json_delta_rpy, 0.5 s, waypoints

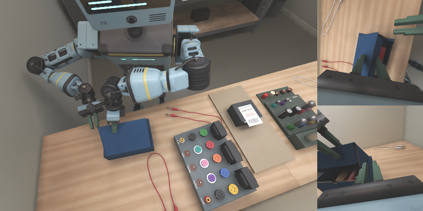R 481 -196 125, 90 41 -12, 41 -91 -2, 15. L 501 -78 170, 37 -15 -91, -91 -24 -33, 33. Base. Camera 744 155 795, -50 -6 -86, -6 100 -3

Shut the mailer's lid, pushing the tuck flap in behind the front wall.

{"right": {"position": {"x": 19.1, "y": -15.1, "z": 14.5}, "rotation": {"roll": -1.5, "pitch": 19.3, "yaw": 5.6}, "grip": 0.00}, "left": {"position": {"x": -19.7, "y": -4.5, "z": -38.5}, "rotation": {"roll": 4.5, "pitch": -15.6, "yaw": -0.7}, "grip": 0.29}, "base": {"forward": 0.0, "left": 0.1, "turn_left": 0.0}}
